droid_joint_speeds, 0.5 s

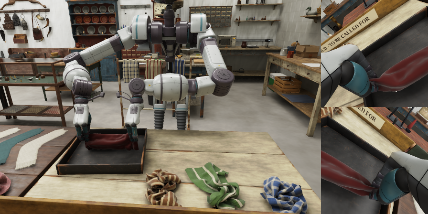R joints 53 63 -54 104 49 -56 35, 676 -370 877, -7 -1 -100, 99 11 -7, 0, tips 19 45 154, 26 64 155, 7 58 153. L joints 74 15 -83 97 27 -90 85, 656 -135 877, -6 0 -100, -99 -11 6, 0, tips 16 -48 153, 26 -65 155, 6 -64 154. Torso joints 533. Base. Camera 1575 115 1402, -93 -11 -36, -11 99 -2

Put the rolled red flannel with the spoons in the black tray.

[0.14, -0.14, -0.06, -0.21, 0.12, -0.11, -0.14, 1.00, 0.000, 0.000, 0.000, 0.000, 0.000, 0.000, 0.000, 0.000, 0.000, 0.03, -0.03, 0.05, -0.19, 0.14, 0.10, -0.13, 1.00, 0.000, 0.000, 0.000, 0.000, 0.000, 0.000, 0.000, 0.000, 0.000, 0.000, 0.000, 0.000, 0.000]
